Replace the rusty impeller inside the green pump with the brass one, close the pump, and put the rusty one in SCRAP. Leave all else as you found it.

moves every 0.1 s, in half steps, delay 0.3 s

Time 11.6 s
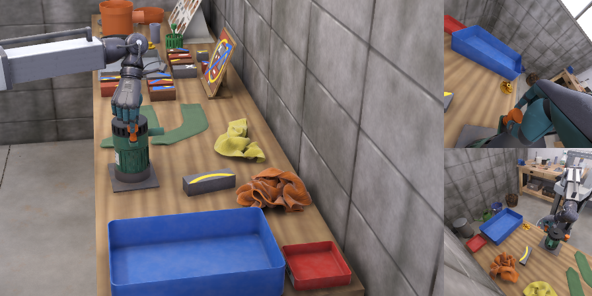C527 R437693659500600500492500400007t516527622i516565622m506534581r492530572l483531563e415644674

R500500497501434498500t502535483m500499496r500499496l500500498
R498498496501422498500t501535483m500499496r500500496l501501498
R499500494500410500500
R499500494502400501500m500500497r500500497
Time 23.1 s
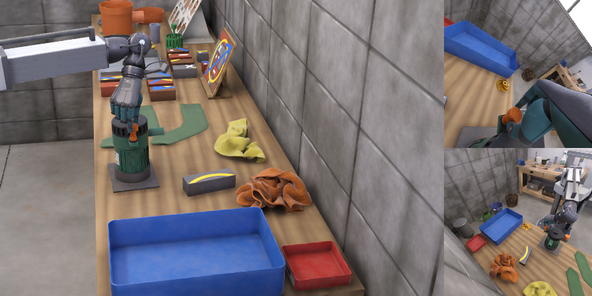C527 R436693660500600500478500402012t515525622i515568623m506536586r492531578l482532570e417644675

R501500498503402500500t501520494i503479495m500498496r500499496l502499496
R501500498503392500500m500499496r500499496l501499496
R500500497501390498500m500499496r500499496l501499496
R500502497501388498500m500499496r500499496l501500497
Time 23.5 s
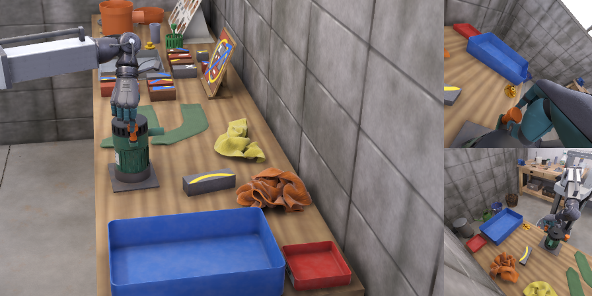C527 R436693659500600500513500401008t516527621i515566623m507534582r492530574l483531566e408644674

R498502499501388498500m500499496r500499496l501500497
R498502499503390500500m500499496r500499496
R498502499503390500500t500520493m500499496r500499496l500501498
R497502497504390498500
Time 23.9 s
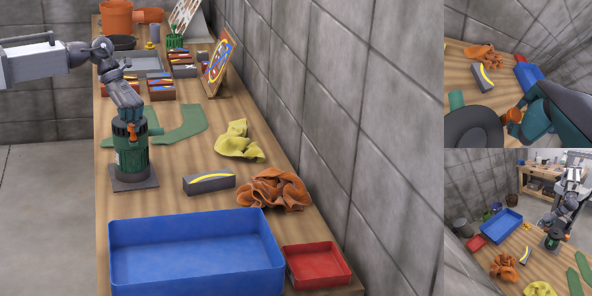C527 R437693659499600500581501441007t516527622i515565623m507533578r492529570l484530561e391643661

R497500497504390498500m500500497r499500497l500501499
R498500496503388500500
R498500496504388501500
R498500496504388501500t501519494m500501498r500501498
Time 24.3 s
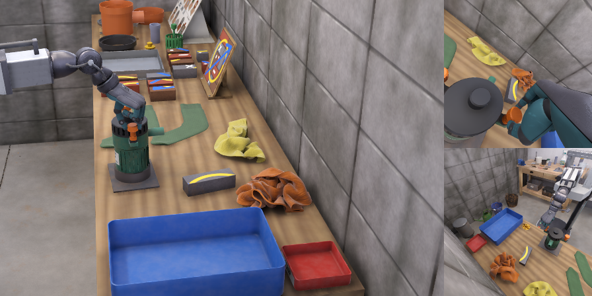C527 R437693660500600499598501518006t516527622i515566623m507531573r492528566l483530558e387643642

R498500496502390501500
R498500496502388501500
R499500494503394503500
R499500494503434503500
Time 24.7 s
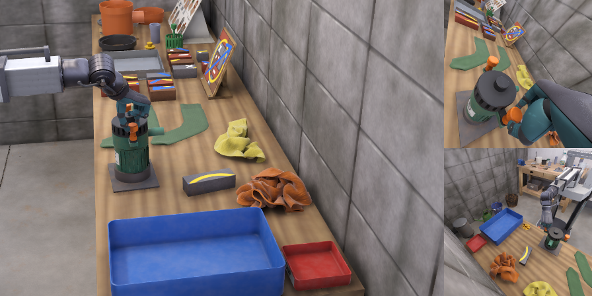C527 R437693660501600499554500584007t515527622i515566623m507532571r492528565l483531557e400644629

R499500494500476503500
R499500494
hold
R500500497500500500500
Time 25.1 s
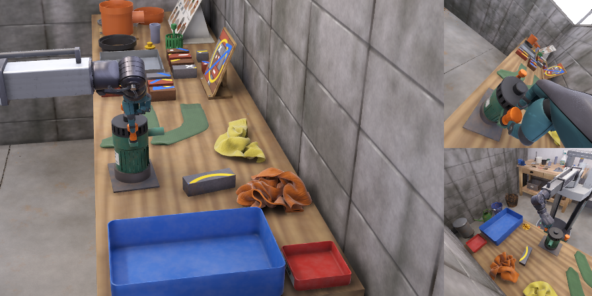C527 R437693660501600500489500599007t515527622i515566623m507533570r492529565l483531557e418644627

hold
hold
hold
R501500498500500500500
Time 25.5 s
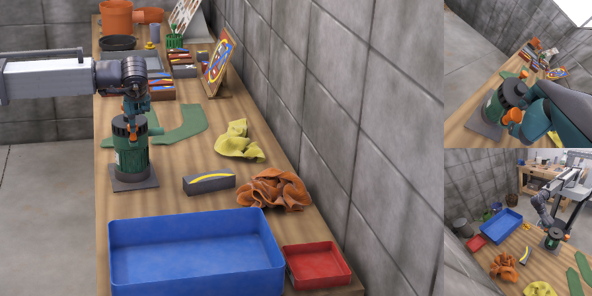C527 R436693660501600500487501599007t514527622i515566623m507533570r492529565l483531557e419644628

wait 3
Rt502519494i503481495r500500498
R499500494502500501500t501509497i501491498r500500499
R501500493t500499500i500499500r499500500
Ri500499500r499500500
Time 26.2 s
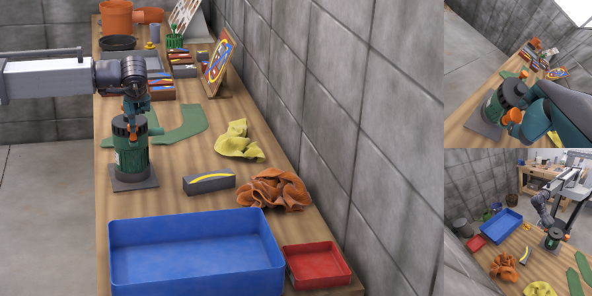C527 R437693660501600499487501599008t515526622i515565623m507533570r492529565l483531557e419643628

R501500496500504503500t500498500i500499500r500501500
R500500497500524503500i500499500r500500499
R500500497500550500500t500498500i500499500r500500499
R501500496498578499500t500495500i500504500m500500502r500500501l500500501
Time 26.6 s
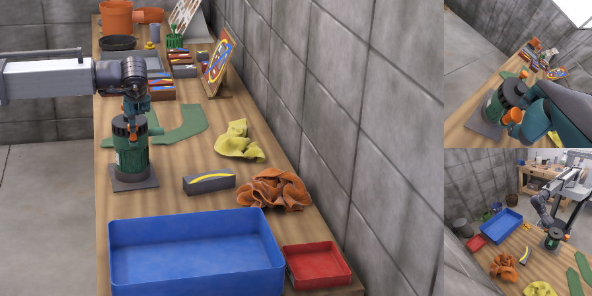C527 R436693660501600500487500599010t514525622i515568623m507533570r492529565l483531557e419644627

R501500496498600499500i500507500m500500506r500500503l500500506
R500500497498610499500t501497500i500507499m500500509r500499506l500500505
R500498500498612499500t501500500m500502508r499502508l500501509
R500498500498610499500i500500499m500501505r499502506l500500504
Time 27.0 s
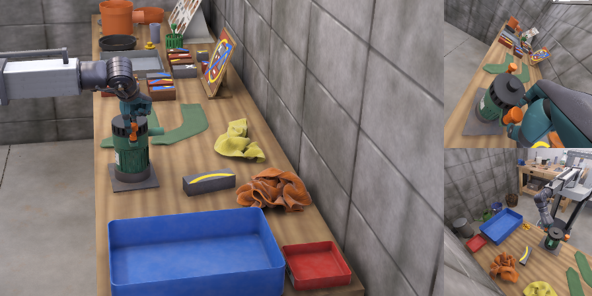C527 R436693659499600499531501595014t514522622i515570623m507533571r492529566l483531558e410644627

R501500498500610497500m500501503r499502505
R503500500500610497500i500499500m500501503r500501503l500501502
R503500500498610499500m500501503r500501503l500501505
R503498500496610499500m499501503l500501505
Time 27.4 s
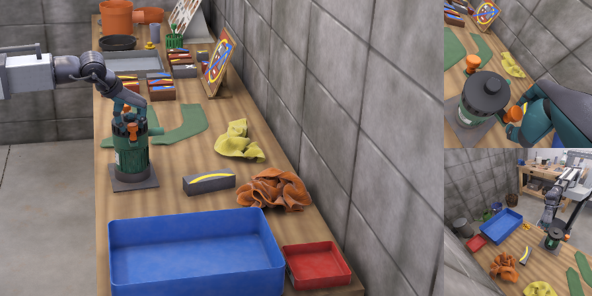C527 R436693659499600500590501543018t515521622i515575623m507534580r491530574l482531565e391643635

R501500498496612499500m499501503
R501500498496612499500m500501503
R503500500497612500500m500501503
R503498500497612500500m500501502
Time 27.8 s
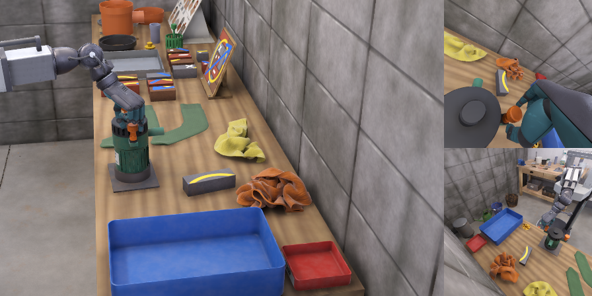C527 R436693659499600501593501464019t515521622i515575623m506535584r491531578l482532569e387644652

R501498498497610503500
R501498498497610503500
R503498500497602503500
R503500500497566503500
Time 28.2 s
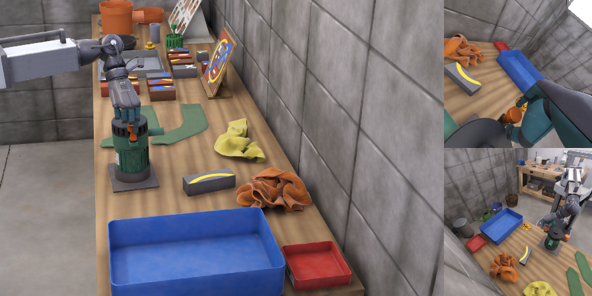C527 R436693659501600501537500407019t515521622i515575623m506536587r491532578l482532570e398644669

R501500498
R498498499500504503500
hold
Rt500501500i500494499
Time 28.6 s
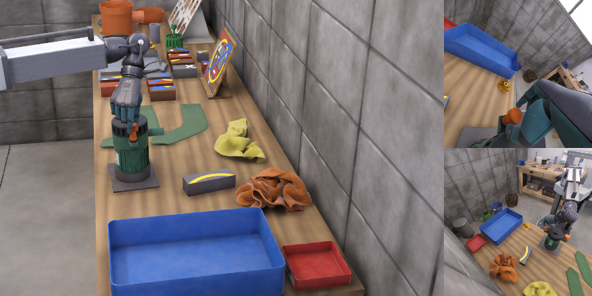C527 R437693659501600500479500402019t515521622i515574623m506536587r491532578l482532570e416644675

Rt500505500i500490499
Rt500508500i500493499
R501500498t500509500i500498500
Rt500499500i500503500
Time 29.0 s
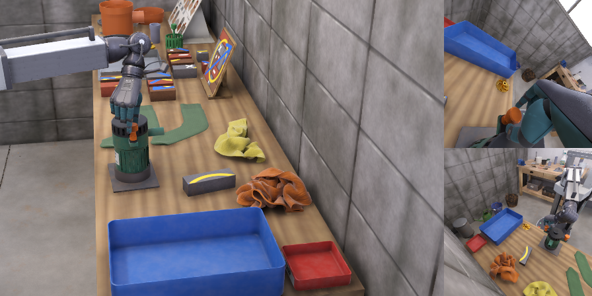C527 R436692659500600500479500402017t515522622i515571623m506536587r491532578l482532570e417643675

Rt501505498i501494499m500499498r500499498l500501500
R503500497500496500500t501512495i502486497m500498496r500499496l501500497
R501500498500476500500t502519494i503482496m500498496l501499496
R501500498501450498500m500498496r500499496
R500500497503422500500m500498496r500499496l501499496
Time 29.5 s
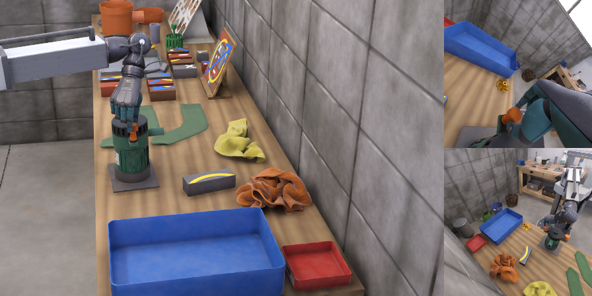C527 R436692660500600500479500402012t515526622i515568622m506536587r491531578l482532570e417643675

R501500496503402500500t501516495i502483496m500498496r500499496l501500496
R503500497501392498500m500499496r500499496l501500496
R501502498501390498500m500499496r500499496l501500496
R500502497501388498500m500499496r500499496l501500496
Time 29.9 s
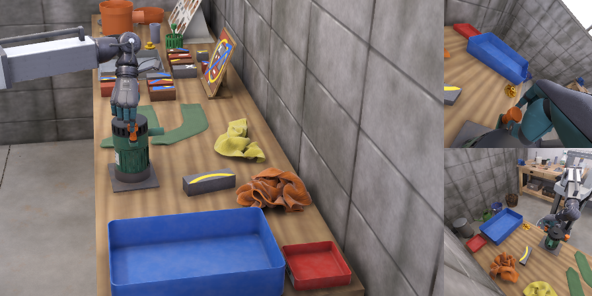C527 R436692660499600500513500401008t515528621i516567622m506534582r491530574l483531565e408643673

R500502497503390500500m500499496r500499496
R501502498503390500500m500499496r500499496l500500498
R501502498503390500500i503482496m500500496r500500496
R500502497503390500500
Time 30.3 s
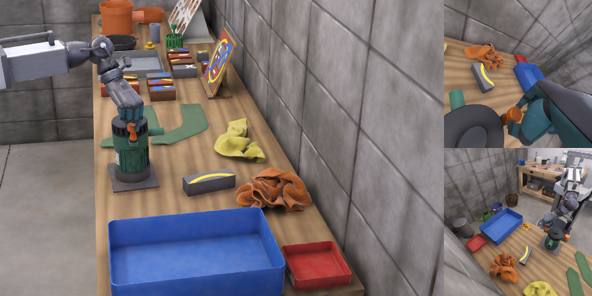C527 R436692659499600500581500442007t516527621i515567622m506532577r492529569l484531559e390643661

R500502497504390501500
R500500497504390501500m500501497r500500497
R501500498504390501500
R501502498504390501500
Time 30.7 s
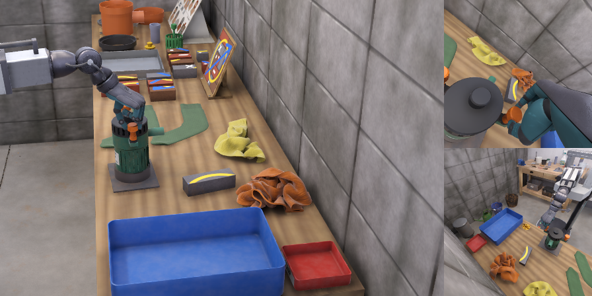C527 R436692659499600498598501518006t516528621i516568623m507532572r492528566l483531557e387643642

R500500497503388503500
R500500497503388503500
R500500497503396503500
R500500497502434504500
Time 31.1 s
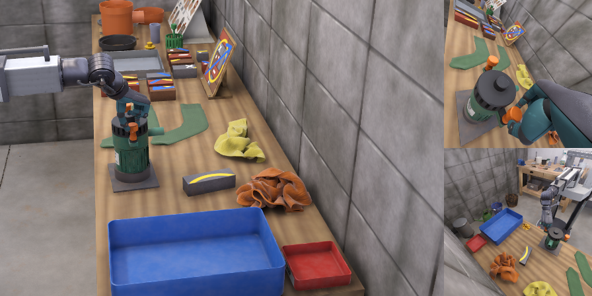C527 R437692660501600498555501584007t515528621i516567623m507533570r492528565l483531557e400643629

hold
R500500497500496503500
hold
Rt502511497i502486497
